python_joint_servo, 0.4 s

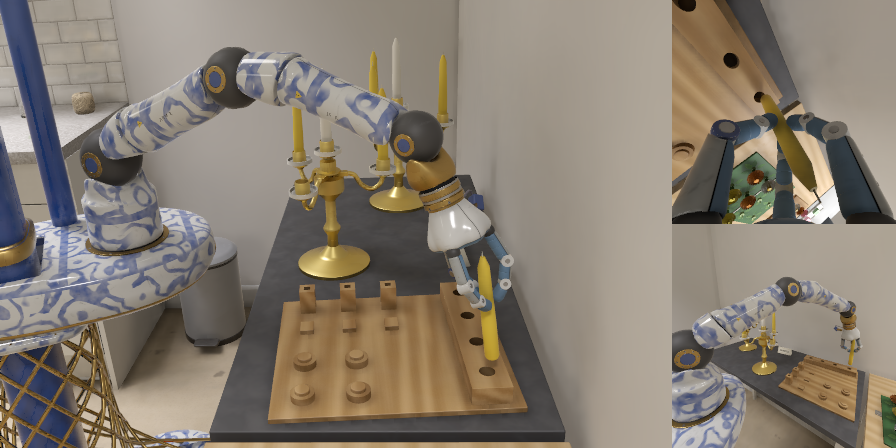R joints 45 56 -10 52 12 47 24, 535 -551 166, 29 -33 -90, 13 -92 37, 14, tips 0 -17 146, 11 6 145, -14 8 146. Torso joints 536. Base. Camera 74 -1270 653, 29 87 -40, 94 -34 -6
arm.servo_j([0.783, 0.977, -0.179, 0.909, 0.203, 0.819, 0.427])
arm.gripper.move(0.014)
arm.move_thumb(0.000, -0.017, 0.146)
arm.move_index(0.011, 0.006, 0.145)
arm.move_middle(-0.014, 0.008, 0.146)
torso.move(0.536)
base.move(0.000, 0.000, 0.000)

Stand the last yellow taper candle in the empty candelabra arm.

arm.servo_j([0.643, 0.604, -0.222, 1.419, 0.163, 0.687, 0.481])
arm.gripper.move(0.001)
arm.move_thumb(0.000, -0.003, 0.139)
arm.move_index(-0.004, -0.002, 0.135)
arm.move_middle(0.004, -0.003, 0.135)
